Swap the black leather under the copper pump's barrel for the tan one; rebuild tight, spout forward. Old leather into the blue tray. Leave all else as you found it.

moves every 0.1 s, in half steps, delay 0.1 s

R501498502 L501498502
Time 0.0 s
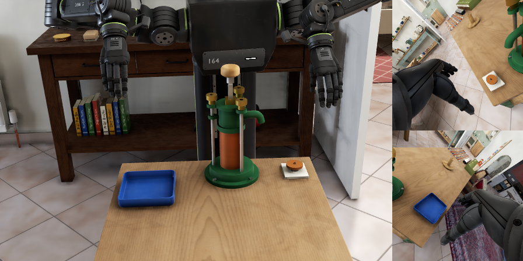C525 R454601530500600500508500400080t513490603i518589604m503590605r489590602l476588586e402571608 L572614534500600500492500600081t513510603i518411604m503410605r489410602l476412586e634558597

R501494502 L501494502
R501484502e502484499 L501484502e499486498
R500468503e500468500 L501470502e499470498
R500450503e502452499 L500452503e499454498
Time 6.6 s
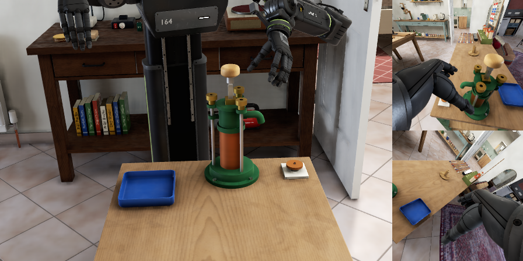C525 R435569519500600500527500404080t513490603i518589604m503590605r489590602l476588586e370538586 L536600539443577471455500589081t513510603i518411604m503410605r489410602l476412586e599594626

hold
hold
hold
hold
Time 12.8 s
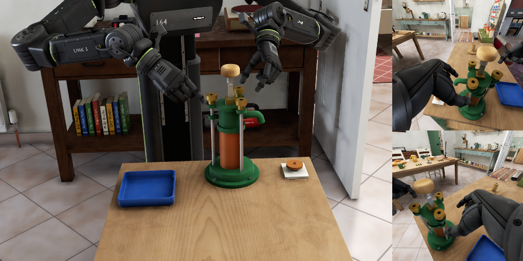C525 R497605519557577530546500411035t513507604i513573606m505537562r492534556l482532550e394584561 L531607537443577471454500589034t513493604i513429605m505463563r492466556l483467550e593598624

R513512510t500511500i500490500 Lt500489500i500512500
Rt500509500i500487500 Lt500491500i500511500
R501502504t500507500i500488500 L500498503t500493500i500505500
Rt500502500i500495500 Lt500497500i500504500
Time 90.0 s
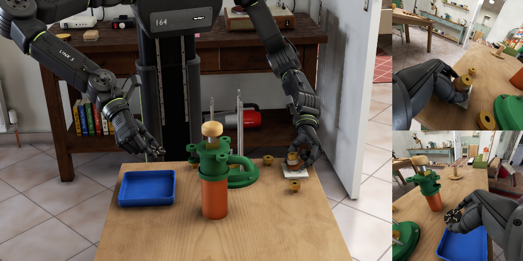C525 R471635505566575498497500400022t512515605i512561605m505538553r491536547l482535543e386563561 L558656524436553445435500576022t513485604i513437605m505464557r492467552l483467547e569626641

R497562502e515540496 L500478503
Re509524498 L500478503m500500498r500500498l500500498
L501482502
Lm500499498r500499498l500499499
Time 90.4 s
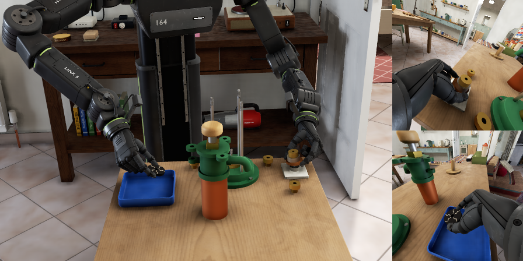C525 R470645504566575497496500400022t512515605i512561605m505538553r491536547l482535543e388571561 L558653524436553445435500576022t512485604i513437605m505464555r492467550l482467545e568626641

hold
L501496502
hold
Lt502486497r500499499l500499499
L500498503
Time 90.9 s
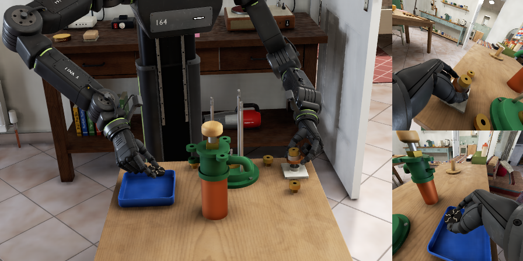C525 R470645504566575497495500400022t512515605i512561605m505538553r491536547l482535543e388571561 L558652524436553445435500576023t512485605i513437605m505463553r492466548l482466544e569626641

hold
hold
R501520502 L500472503r499499499
R502538503 L500442503
R501548504 L498408501500500503500
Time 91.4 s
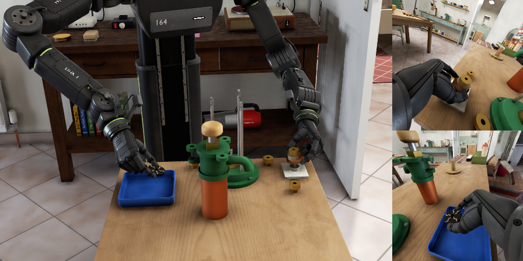C525 R470647504566575497495500400022t512515605i512561605m505538553r491536547l482535543e389573561 L558650524436553445435500576023t512485604i513437605m505463553r492465547l482465543e569626642

R500542503 L498386501502498506500
R500532503 L501372502500498507500
R500528503e508528504 L501364502502498509500
R501524502e506528505 L500364503502498509500
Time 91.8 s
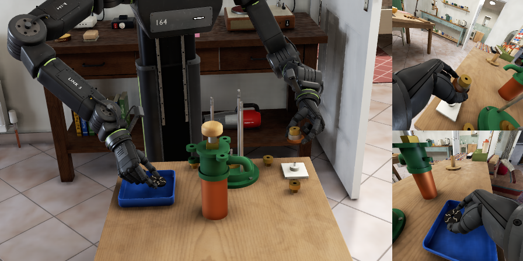C525 R470654504566575497496500400022t512515605i512561605m505538553r491536547l482535543e390579562 L558632524435552445434498575023t512485604i513437605m505463553r491465547l482465543e570625640

R500524503e506526505 L495364504502498509500
Re505518504 L480368503500498507500
L460376503500498507500
L428400505
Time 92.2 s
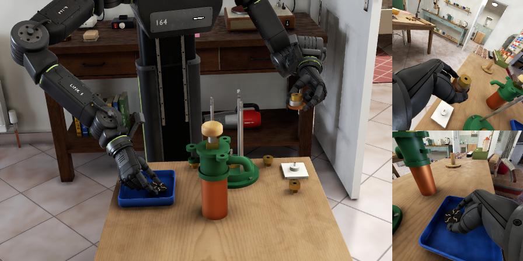C525 R470657504566575497495500400022t512515605i512561605m505538553r491536547l482535543e391582562 L558613524433550444433494574023t512485604i513437605m505463553r491465547l482465543e572622635

Rt501511498i502489498 L399428507501500504500
Rt500504500i500496500 L379460507
Rt500499500i500501500 L369482507500500503500
Rt500499500i500501500 L369500507e430520475
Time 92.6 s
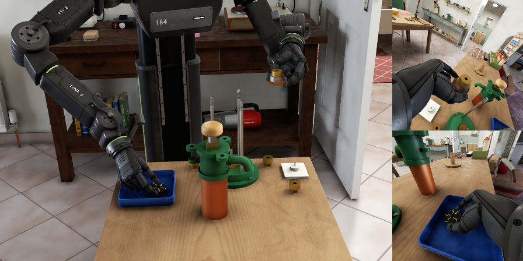C525 R470657505566575497495500400023t512514605i512562606m505538553r491536547l482535543e391582563 L541599525433548444433492574023t513485604i513437605m505463553r491465547l482465543e564624625

Rt500498500i500502500 L376516507e453512485
Rt500498500i500502500 L411546506e477512510
Rt500495500i500506500m500500501r500500501l500500501 L451576505e490516533
Rt500494500i500508500m500499505r500499504 L484602505e494520550
